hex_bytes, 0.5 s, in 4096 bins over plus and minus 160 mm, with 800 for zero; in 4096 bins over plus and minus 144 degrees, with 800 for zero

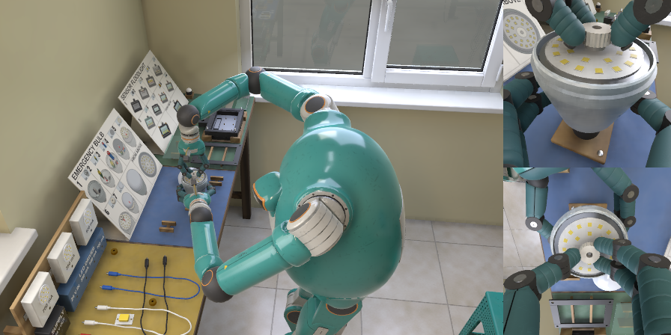R -224 1094 1364, -1 100 2, -100 -1 8, 12, tips 0 -15 145, 12 15 147, -12 14 147. L -230 1160 1363, -20 27 94, 98 0 20, 70, tips 0 47 145, 12 -41 147, -12 -38 146. Base. Camera 1244, -2 62 79, 100 2 0

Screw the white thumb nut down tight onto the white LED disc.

82080C80A801801B4EFFF8008127F48007F57F38008008008008008008008008009068008008008008027F4800800800800800800
